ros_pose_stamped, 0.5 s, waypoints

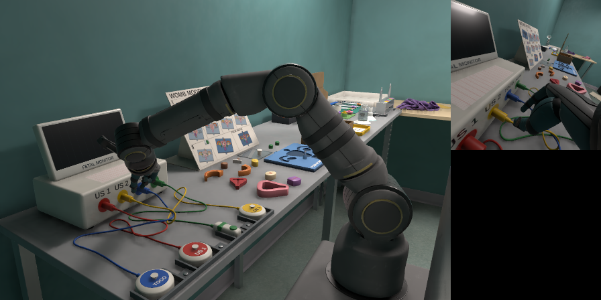R 590 69 91, 50 0 -86, -1 -100 0, 7, tips 13 25 105, 13 53 105, 6 37 60. Base. Camera -9 642 431, 50 -82 -29, -85 -52 0
pose: {position: {x: 0.5896, y: 0.0686, z: 0.0913}, orientation: {x: 0.965, y: -0.007, z: 0.261, w: 0.001}}
gripper: {position: 0.0071}
thumb: {thumb_x: 0.0133, thumb_y: 0.0252, thumb_z: 0.1045}
index: {index_x: 0.0131, index_y: 0.0530, index_z: 0.1052}
middle: {middle_x: 0.0056, middle_y: 0.0366, middle_z: 0.0597}
base: {forward: 0.0000, left: 0.0000, turn_left: 0.000}

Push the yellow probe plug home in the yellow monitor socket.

pose: {position: {x: 0.5332, y: 0.0689, z: 0.1568}, orientation: {x: 0.966, y: -0.007, z: 0.260, w: 0.001}}
gripper: {position: 0.0502}
thumb: {thumb_x: 0.0128, thumb_y: -0.0056, thumb_z: 0.1043}
index: {index_x: 0.0126, index_y: 0.0836, index_z: 0.1049}
middle: {middle_x: 0.0056, middle_y: 0.0366, middle_z: 0.0619}
base: {forward: 0.0001, left: 0.0000, turn_left: 0.000}
